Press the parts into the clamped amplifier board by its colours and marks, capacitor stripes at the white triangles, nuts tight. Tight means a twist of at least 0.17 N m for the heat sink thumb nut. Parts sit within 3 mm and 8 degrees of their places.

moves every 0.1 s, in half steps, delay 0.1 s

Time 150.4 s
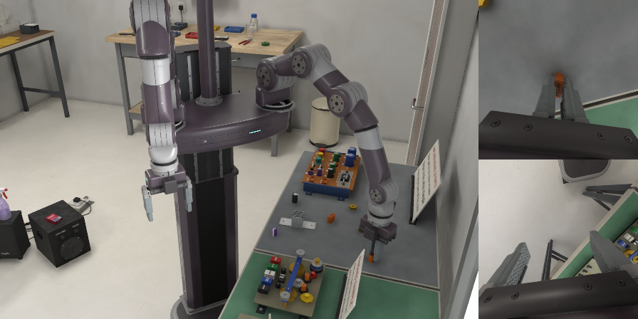C528 R453674504500600501591500540094e450550524 L599729522501600500566499425012e575613553

hold
L499494503
L498484501
L497468509
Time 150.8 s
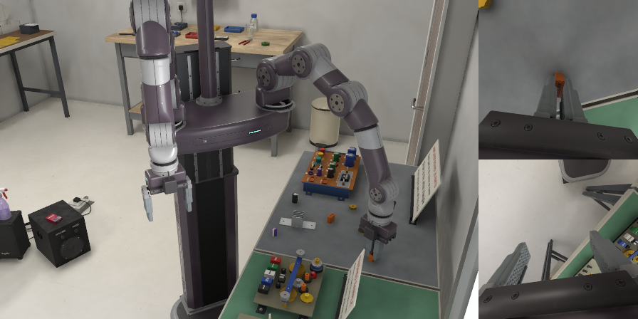C528 R453674504500600501591500540094e450550524 L599728522501600500566499425012e575612553

L494450523500496500500
L489440543500494500500
L486436564500492500500
L483444580501488502500
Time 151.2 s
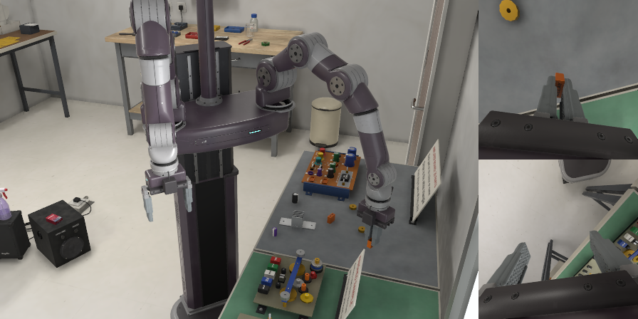C528 R453674504500600501591500540094e450550524 L597716531501600499569498427012e574597558

L480460594501486502500
L477476601501486502500
L476490603503484501500
L476498603503484501500
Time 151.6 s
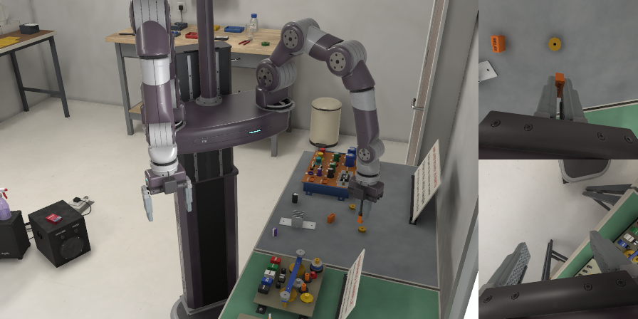C528 R453674504500600501591500540094e450550524 L593710552501600499576499436012e575587569

L478500602501484502500
L478500602500486500500
Re499500498 L477500605502486499500e503492564
L477498605503484501500e501494568
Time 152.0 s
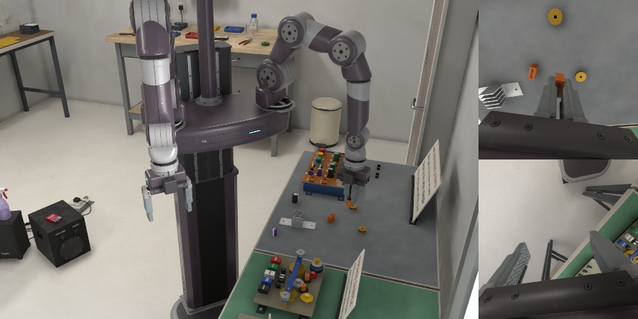C528 R453674504500600501591500540094e450550524 L589710574501600499583499444012e577584582

L476498603503484501500e500496574
Re498502501 L476500603500486500500e484500582
L478500602500486500500
L479500604501484502500
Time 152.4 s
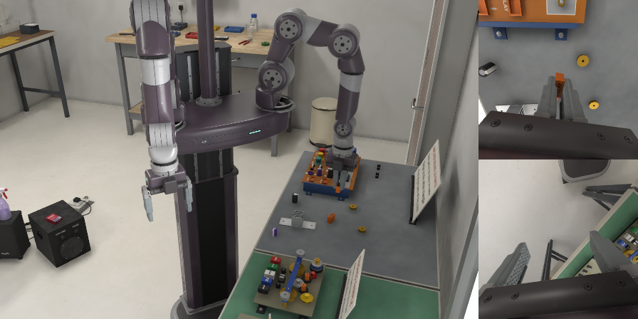C528 R453674504500600501591500540094e450550524 L584710596501600499589499454012e578583599

L481502603503484501500
L482510595503486501500
L485522584503488501500
L489524564503490501500
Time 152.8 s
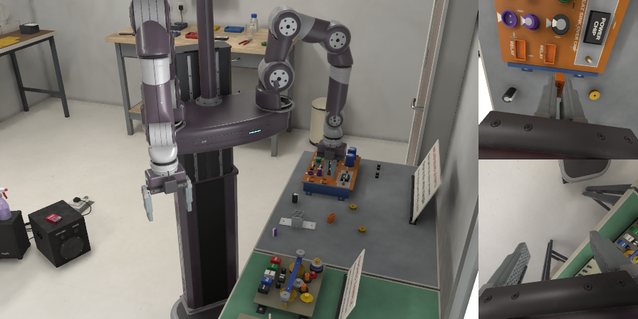C528 R453674504500600501591500540094e450550524 L580714617500600499593499464012e573586616

L494518542
L499510524502498499500
L499502510
hold
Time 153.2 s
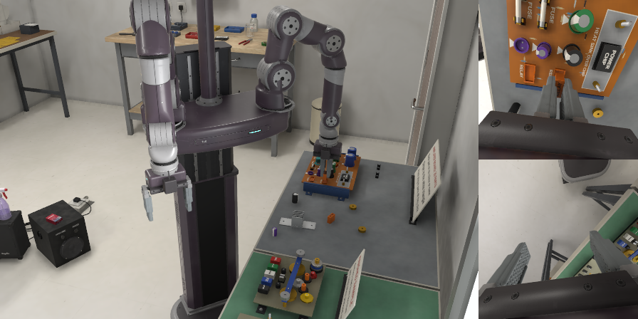C528 R453674504500600501591500540094e450550524 L579716623500600500594499466012e570589621

hold
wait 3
L500500500
hold
hold
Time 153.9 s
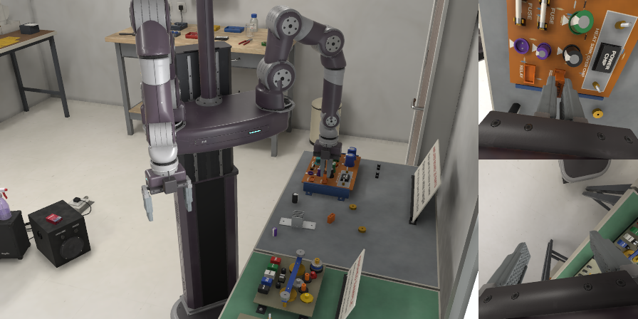C528 R453674504500600501591500540094e450550524 L579716622501600500594499466012e570589621

hold
L499506498
L498512497
L498512497
L499508498
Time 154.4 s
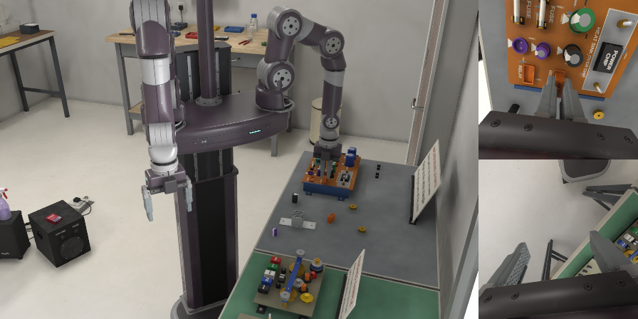C528 R453674504500600501591500540094e450550524 L579718622500600500594500466012e570592620

L500508500e515508505
L498510501e520510506
L498514501e514514503
L499516498e510516501
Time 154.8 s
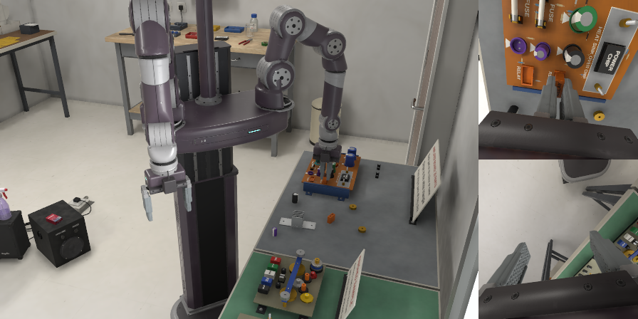C528 R453674504500600501591500540094e450550524 L579720622501600500594499466012e573593621

L499516498
L499518498
L499520498e514518503
Le513518506
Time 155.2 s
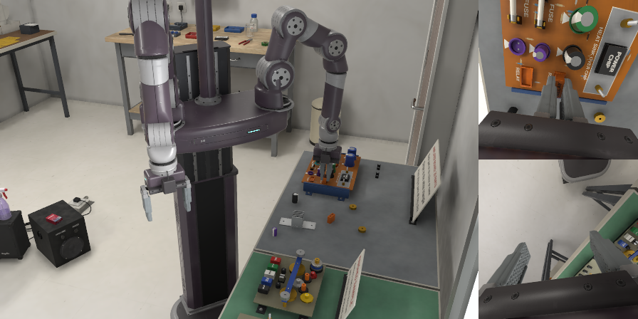C528 R452674504500600501591499540094e450550523 L579720622501600501594499466012e575593621

L499514498
Re500500504 L499508498e512506504
L499506498
hold
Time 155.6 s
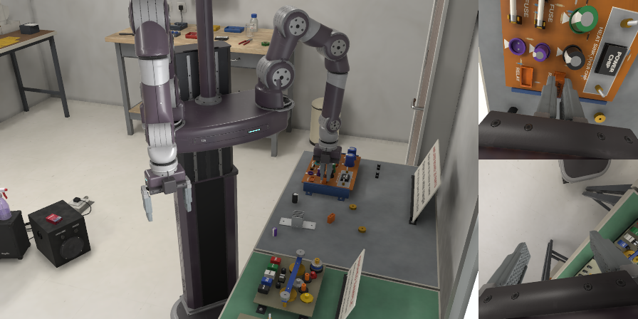C528 R453674504500600501591500540094e450550524 L579720622501600500594499466012e576593622

hold
hold
L500500500500500500500
hold
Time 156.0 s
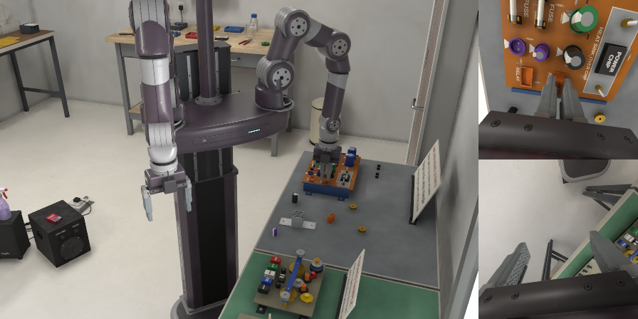C528 R453674504500600501591500540094e450550524 L579720622501600501594499466012e576593622

hold
hold
L498498501
hold
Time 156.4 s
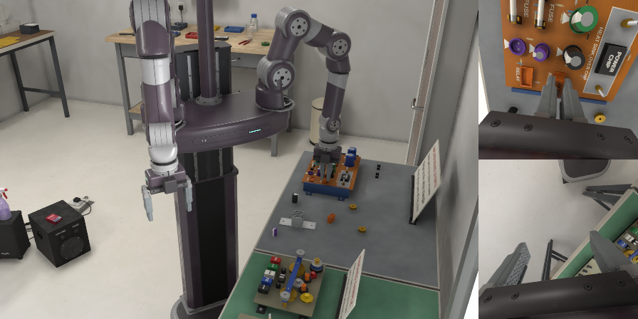C528 R453674504500600501591500540094e450550524 L579720622501600501594499466012e576593622

hold
hold
L498498501500500500510
L498498501500500500508
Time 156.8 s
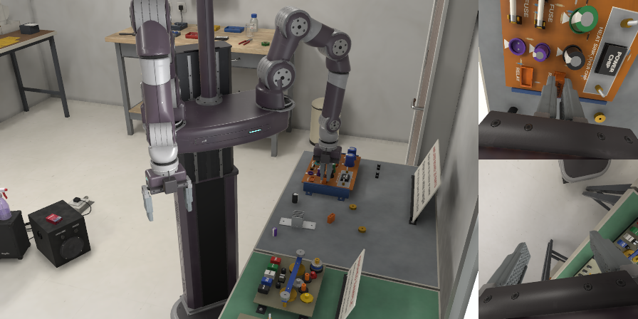C528 R453674504500600501591500540094e450550524 L579720622501600500594499466015e576592622

hold
L499496498
L499488498
Re501500502 L499468498e504470500
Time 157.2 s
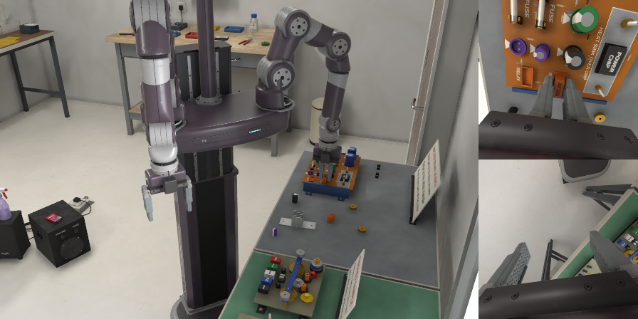C528 R453674504500600501591500540094e450550524 L579719622501600500594500467020e576591622

L497446499
L497442499
Re501500502 L497452499e496454500
L497468499e501470502
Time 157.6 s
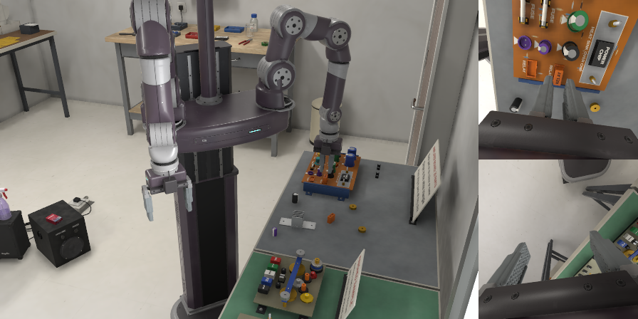C528 R453674504500600501591500540094e450550524 L579709622501600501594499467020e575580621

Re502498499 L500486500e503488501
hold
hold
hold
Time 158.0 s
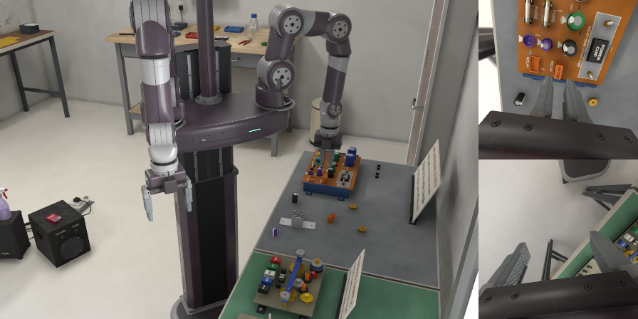C528 R453674504500600501591500540094e450550524 L579706622501600500594500466020e575578621

L498498501
B499495497
B496484490
B493470482
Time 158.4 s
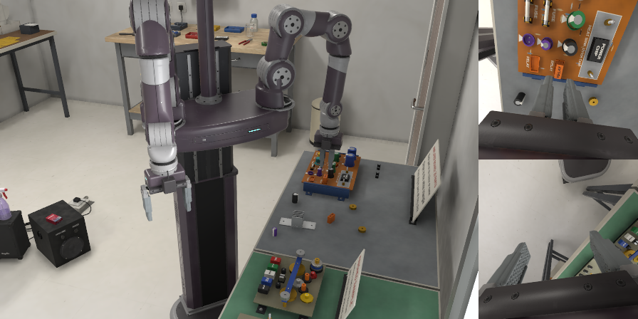C528 R450674504499600501592500539094e446550524 L578707620500600500594500465020e572578619

B490457475
B488449470
B487447468
B488451471
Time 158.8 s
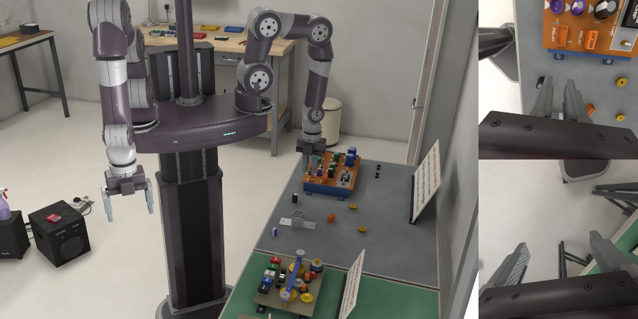C528 R418675503500600501595499531094e417550523 L555705608501600501590499457020e552578608

B490460476
B493474484
B497489492
hold
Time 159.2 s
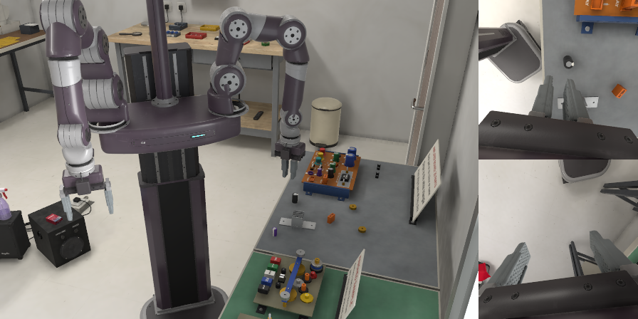C528 R400674505501600501597499526094e401549525 L542705602501600500588499453020e540579602

hold
hold
hold
hold
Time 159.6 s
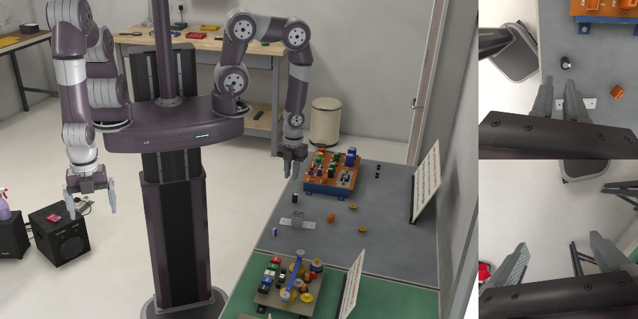C528 R402674505500600501597500526094e401550525 L545706602501600500588500453020e540578602

hold
hold
hold
L508500502500500500518
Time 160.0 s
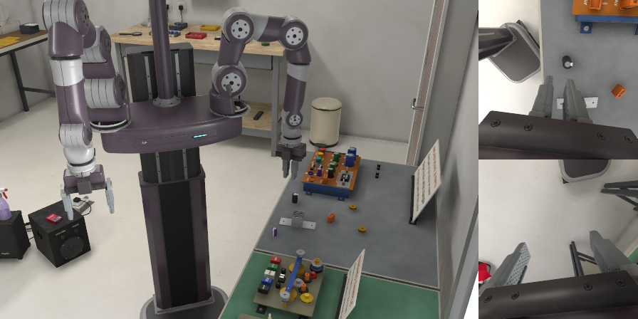C528 R401674505500600501597500526094e401550525 L544706602501600500588499453020e540578602

L513498501498500501500e510500501
Re502500499 L518498502e523500502
L524500504e524500501
Re501500502 L518502502e520502501
